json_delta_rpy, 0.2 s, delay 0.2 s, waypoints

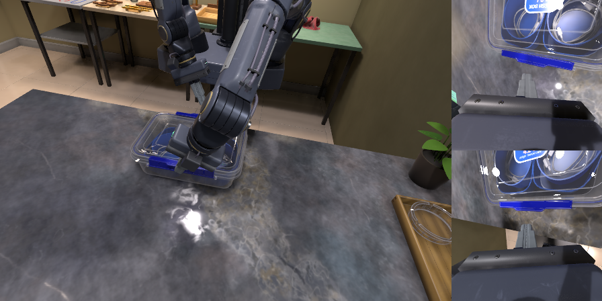R 282 -18 127, 15 45 -88, 9 -89 -44, 0. L 592 12 127, -16 -44 -88, -9 90 -44, 0. Base. Camera 982 162 560, -74 -9 -67, -19 98 8

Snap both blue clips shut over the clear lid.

{"right": {"position": {"x": 2.4, "y": 8.6, "z": -42.0}, "rotation": {"roll": 1.6, "pitch": -0.1, "yaw": 0.5}}, "left": {"position": {"x": -2.8, "y": -6.7, "z": -42.0}, "rotation": {"roll": -1.6, "pitch": -0.4, "yaw": 0.4}}, "base": {"forward": -0.2, "left": 0.2, "turn_left": 0.0}}
